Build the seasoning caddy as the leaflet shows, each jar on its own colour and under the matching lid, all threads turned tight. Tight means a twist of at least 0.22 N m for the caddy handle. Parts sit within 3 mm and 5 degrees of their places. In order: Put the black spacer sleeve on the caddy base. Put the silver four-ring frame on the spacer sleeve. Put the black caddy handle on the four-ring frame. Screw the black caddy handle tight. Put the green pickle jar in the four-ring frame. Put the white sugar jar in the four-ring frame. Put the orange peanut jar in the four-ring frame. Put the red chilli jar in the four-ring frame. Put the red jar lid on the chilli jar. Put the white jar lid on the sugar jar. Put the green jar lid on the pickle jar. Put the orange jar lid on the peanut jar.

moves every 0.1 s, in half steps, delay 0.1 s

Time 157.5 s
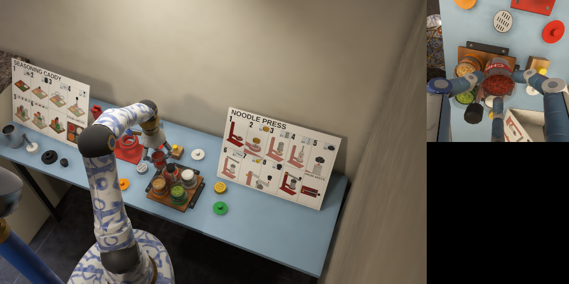C552 R435821484500600500567501574048t500468646i528516646m473516646e413714420

R528542496500496500500
R511526498
R502508499
hold
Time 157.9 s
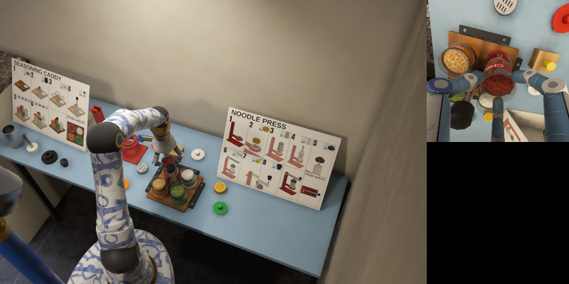C552 R439827483499600499566501575048t500468646i528516646m473516646e415716423

hold
hold
R500502502
R498508501
R498510501
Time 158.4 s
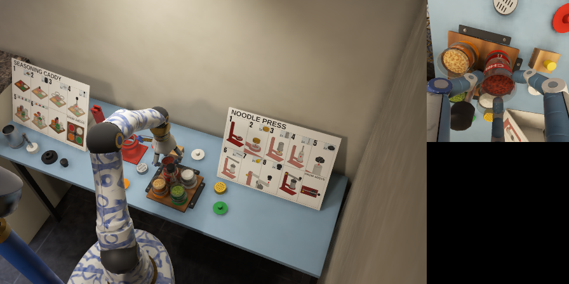C552 R439828484500600500566501575048t500468646i528516646m473516646e415717424

R498510500
R498510500
R500510500
R500510500
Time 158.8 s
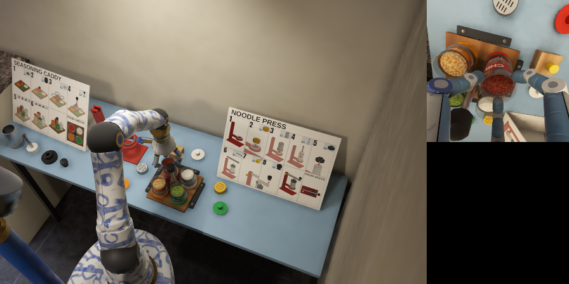C552 R438830484500600499566501575048t500468646i528516646m473516646e415717425

R500510498
R500510498
R500510500
R500510500
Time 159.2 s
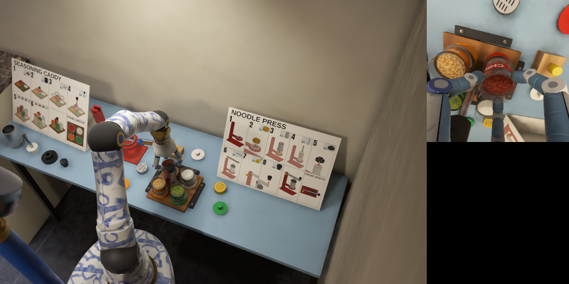C552 R438833484500600499566501575048t500468646i528516646m473516646e415718426

R500508500
R500510500
R500510500
R500510498
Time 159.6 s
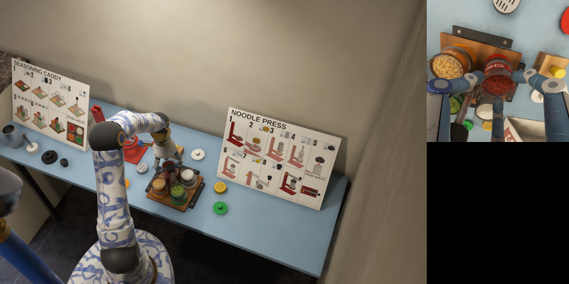C552 R438835484500600500566501575048t500468646i528516646m473516646e415720427

R500510498
R500510500
R500498500
R500498500
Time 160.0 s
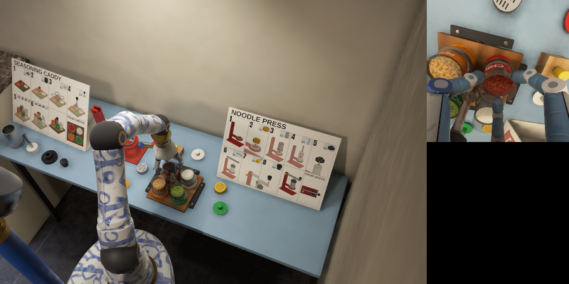C552 R438837484500600500566501575048t500468646i528516646m473516646e415720428

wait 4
Ri487490495m514491495
Rt500506498i493495498m507496498
Rt500499500i499500500m500500501
Ri501501500m499500500
Rt500499500i501501500m499501500
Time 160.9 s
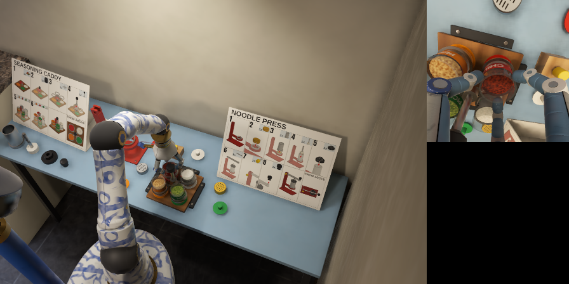C552 R438837484500600500566501575052t500466646i530517646m471517646e415720428

Rt500498500i502501500m498501499
Rt500497500i502501500m498501500
Rm498501500
Rm498501500
Rt500499500m498501500
Rt500499500i501501500m498501500
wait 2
R500496502
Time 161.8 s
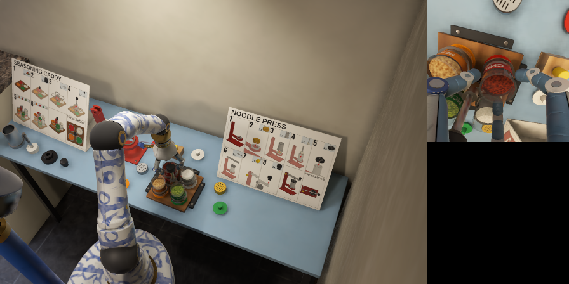C552 R438837484500600500566501575059t500463646i532519646m468519646e415720428

R499480504
R496464509
R486458534
R475460564
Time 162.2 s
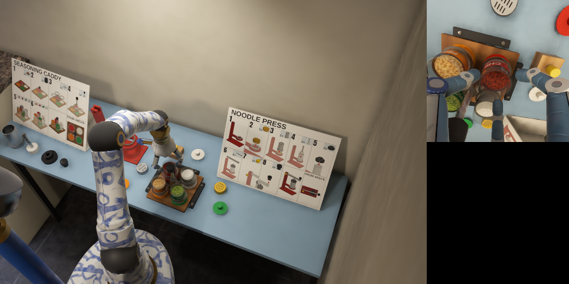C552 R437830487500600500566500575059t500462646i532519646m467519646e414719427

R466480582
R464500590
R464512592
R464516590
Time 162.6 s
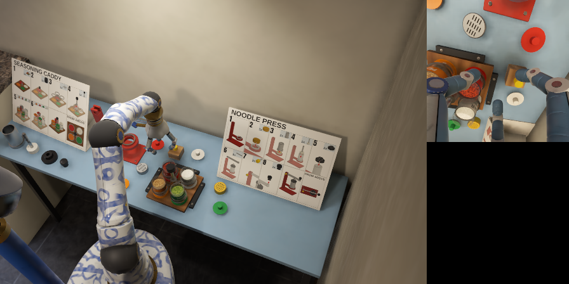C552 R429828507500600499566501575059t500462646i532519646m467519646e412730437

R465526586
R467536579
R477542554
R489540528
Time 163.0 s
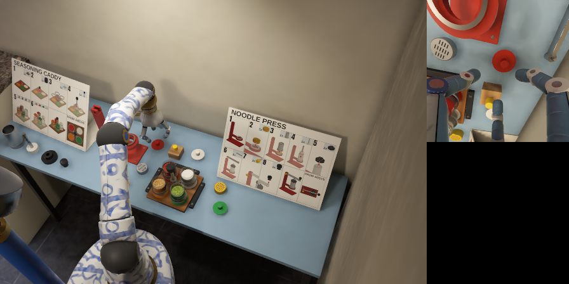C552 R423835523500600498566501575059t500462646i532519646m467519646e411747448

R497524512
R501508502
hold
R500500500
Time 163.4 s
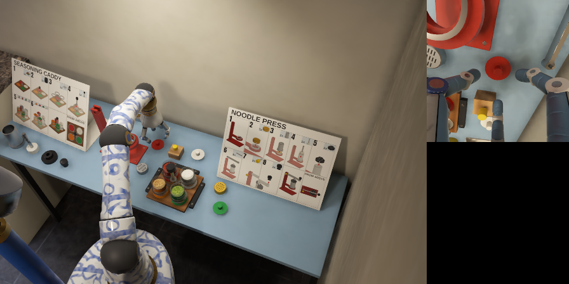C552 R422838524500600499566501575059t500462646i532519646m467519646e411749449

R500504500t500502500i499499500m502499500
R500520500t500508500i494496500m507496500
R500538500t500511500i491494500m510495500
R500542502t500511500i491495500m510494500
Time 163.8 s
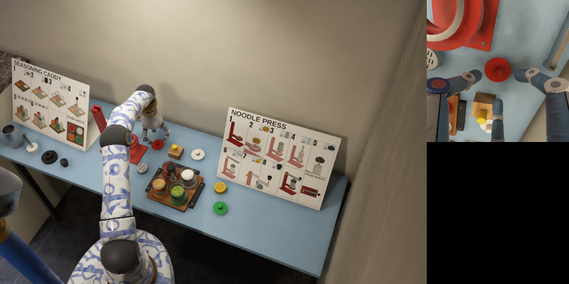C552 R422843525500600499566501575047t500469646i528516646m473516646e411751450

R500536500t500501500i498499500m502499500
R500530500t500506498i493496498m508496497
R500524500t500502500i497499500m502499500
Rt500504499i496498499m504498499
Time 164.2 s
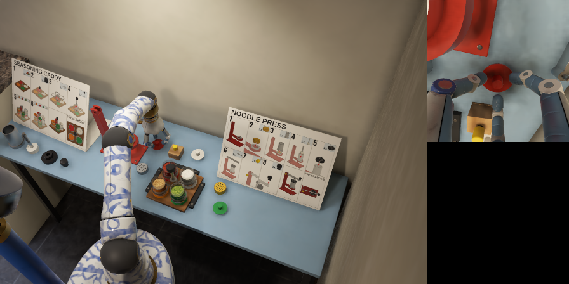C552 R422850525500600499566501575032t500476645i521512645m480512645e411755451

R500502500t500506498i492496497m508495497
Rt500499501i501500501m499500501
Rt500503500i496497499m504498499
Rt500498502i503501503m497501503
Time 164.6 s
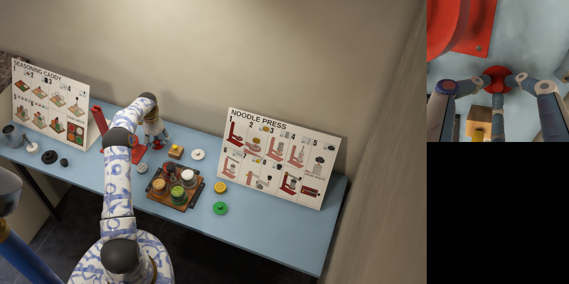C552 R422851525500600499566500575025t500478646i518510645m483510645e411755451

Rt500505501i497498502m501499502
Rt500503501i499499502m501499502
Rt500504500i496498500m504498500
Rt500505500i495497500m505497500
Rt500504499i495497498m505497498
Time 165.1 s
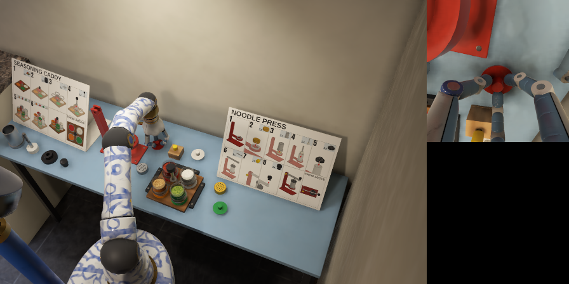C552 R422851525500600500566500575020t500482647i516509647m484509647e411755451

Rt500501500i498499500m502499500
Rt500501500i497499499m503499499
Rt500505498i494497497m506497497
Rt500508497i490494495m510494495
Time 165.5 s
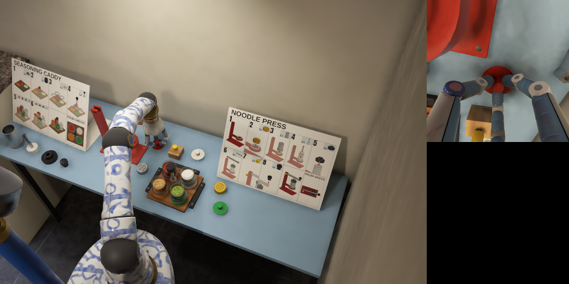C552 R422851525500600500566500575015t500484647i514508647m487507647e411755451

Rt500507496
hold
hold
R500480500
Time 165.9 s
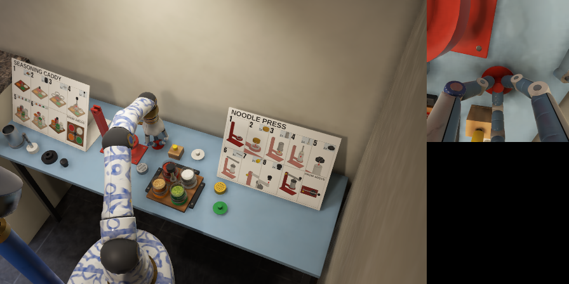C552 R422851525500600500566500575013t500485646i513507646m488507646e411755451

R500458498
R502436492
R505422487
R514420468
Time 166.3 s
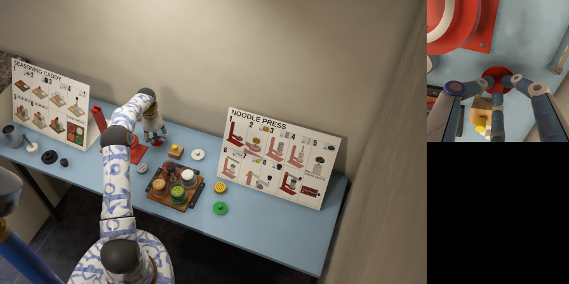C552 R423840524500600500566500575013t500485646i513507646m488507646e411747448

R523430448
R529450431
R533468419
R535480414
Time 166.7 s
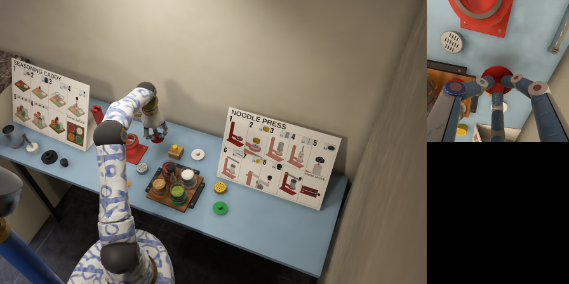C552 R428827511500600500566500575013t500485646i513507646m488507646e412729437

R537488412498500500500
R537492412
R534496416e505458454
R526506434
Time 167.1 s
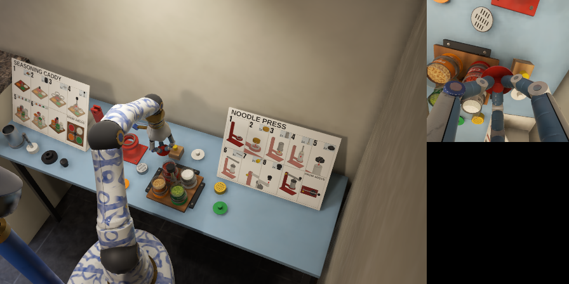C552 R436824492500600501566500575013t500485646i513507646m488507646e414717425

R518512457
R511510480
hold
R500500500
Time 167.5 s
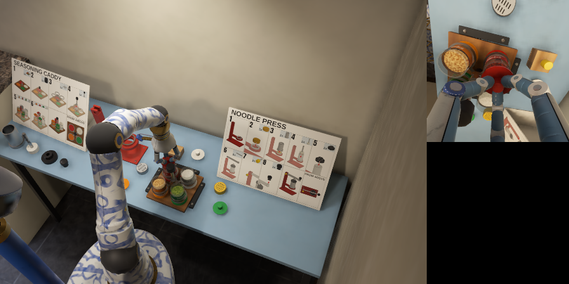C552 R439826484499600500566500575013t500485646i513507646m488507646e415716423

hold
R500500498
R500504498
R502508499
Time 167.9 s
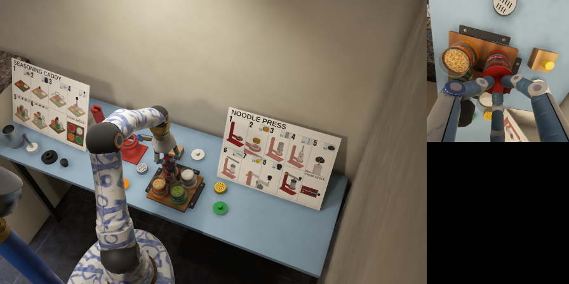C552 R439826484500600500566500575013t500485646i513507646m488507646e415716423

R502510499
R500512498
R500512498
R500510500
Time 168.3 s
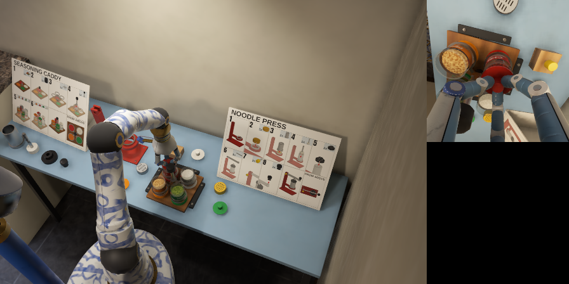C552 R439829483500600500566500575013t500485646i513507646m488507646e415717424

R500510500
R500510500
R500512500
R500496500
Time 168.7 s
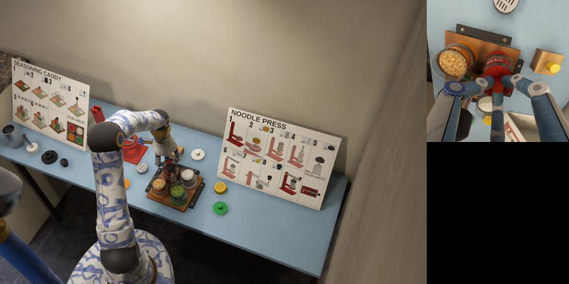C552 R439830484500600500566500575012t500485646i513506646m489506645e415717425

Rm506496497
hold
hold
hold
hold
